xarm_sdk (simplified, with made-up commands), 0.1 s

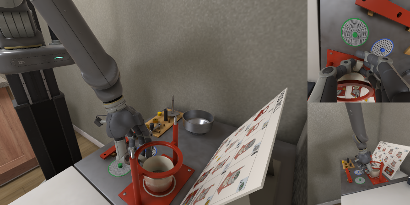R 594 149 60, 19 17 -97, -43 90 7, 22, tips 0 -21 176, 30 0 172, 0 24 179, -30 15 179. Base. Camera 943 -73 426, -69 59 -41, 67 74 -5
arm.set_servo_cartesian([594.2, 148.6, 60.3, 175.9, 14.3, -155.3])
arm.set_gripper_position(123)
arm.move_thumb(0.0, -21.0, 175.5)
arm.move_index(30.3, -0.1, 172.4)
arm.move_middle(0.0, 24.4, 178.9)
arm.move_ring(-30.3, 14.8, 178.7)
base.move(0.0, 0.0, 0.0)

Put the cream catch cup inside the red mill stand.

arm.set_servo_cartesian([596.5, 148.2, 60.2, 175.9, 14.3, -155.3])
arm.set_gripper_position(121)
arm.move_thumb(0.0, -20.2, 175.3)
arm.move_index(30.3, -0.4, 172.8)
arm.move_middle(0.0, 24.4, 178.8)
arm.move_ring(-30.3, 14.0, 178.5)
base.move(-0.1, 0.0, 0.0)
